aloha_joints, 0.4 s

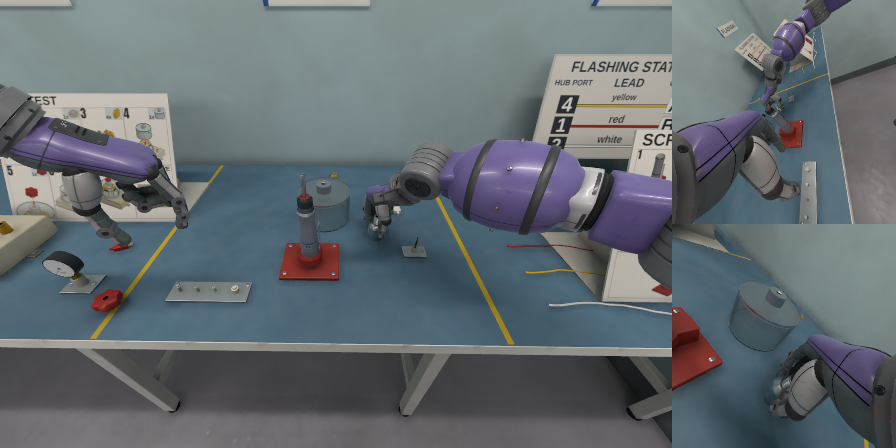R joints 119 34 -95 84 62 -52 41, 657 -93 28, 0 0 -100, 95 33 0, 29, tips 15 21 124, 24 66 125, 6 65 125, -10 40 64. L joints 141 77 -89 115 114 -70 -21, 451 236 203, 0 1 -100, -49 87 0, 32, tips 15 -14 124, 15 -79 126, 6 -44 74, -10 -40 65. Torso joints 307. Base. Head 0 40. Camera 203 0 418, 77 0 -64, 0 -100 0
[2.467, 1.342, -1.557, 2.015, 1.992, -1.214, -0.374, 0.33, 0.015, -0.014, 0.124, 0.015, -0.079, 0.126, 0.006, -0.044, 0.074, -0.010, -0.040, 0.065, 2.072, 0.595, -1.650, 1.472, 1.091, -0.902, 0.724, 0.31, 0.015, 0.021, 0.124, 0.024, 0.066, 0.125, 0.006, 0.065, 0.125, -0.010, 0.040, 0.064, 0.307, 0.000, 0.000, 0.000, 0.002, 0.699]

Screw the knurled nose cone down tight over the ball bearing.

[2.470, 1.341, -1.555, 2.015, 1.994, -1.217, -0.372, 0.33, 0.014, -0.015, 0.125, 0.015, -0.079, 0.126, 0.006, -0.044, 0.074, -0.010, -0.040, 0.066, 2.125, 0.604, -1.668, 1.487, 1.151, -0.906, 0.687, 0.15, 0.016, 0.030, 0.123, 0.023, 0.061, 0.124, 0.006, 0.061, 0.124, -0.010, 0.040, 0.059, 0.306, 0.000, 0.000, 0.000, 0.000, 0.699]
